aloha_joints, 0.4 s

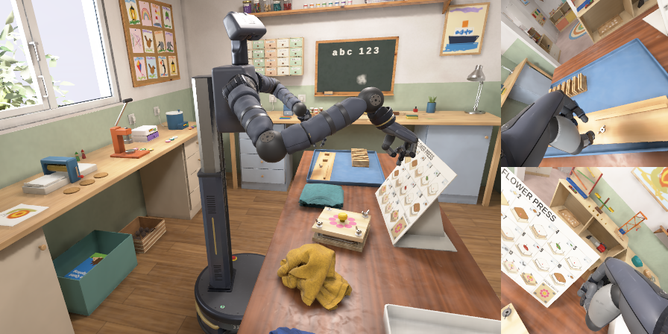R joints 37 59 -17 94 57 -78 12, 577 -445 295, 0 -1 -100, 100 0 0, 0, tips 21 44 80, 17 48 125, 6 43 74, -10 40 66, -22 39 60. L joints 64 72 -96 132 25 -67 86, 419 276 148, -2 1 -100, -99 -15 2, 8, tips 15 -31 124, 15 -64 125, 6 -43 74, -10 -40 66, -21 -39 59. Torso joints 794. Base. Camera 215 -1397 629, -10 94 -34, 100 9 -5
[1.120, 1.255, -1.682, 2.309, 0.431, -1.176, 1.505, 0.08, 0.015, -0.031, 0.124, 0.015, -0.064, 0.125, 0.006, -0.043, 0.074, -0.010, -0.040, 0.066, -0.021, -0.039, 0.059, 0.648, 1.030, -0.289, 1.638, 0.993, -1.364, 0.207, 0.00, 0.021, 0.044, 0.080, 0.017, 0.048, 0.125, 0.006, 0.043, 0.074, -0.010, 0.040, 0.066, -0.022, 0.039, 0.060, 0.794, 0.000, 0.000, 0.000]

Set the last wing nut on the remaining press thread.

[1.016, 1.190, -1.683, 2.185, 0.327, -1.229, 1.719, 0.00, 0.015, -0.038, 0.123, 0.017, -0.057, 0.124, 0.007, -0.043, 0.072, -0.010, -0.040, 0.064, -0.021, -0.039, 0.058, 0.648, 1.030, -0.288, 1.638, 0.994, -1.364, 0.207, 0.00, 0.021, 0.044, 0.080, 0.017, 0.048, 0.125, 0.006, 0.044, 0.074, -0.010, 0.040, 0.067, -0.022, 0.039, 0.060, 0.794, 0.000, 0.000, 0.000]
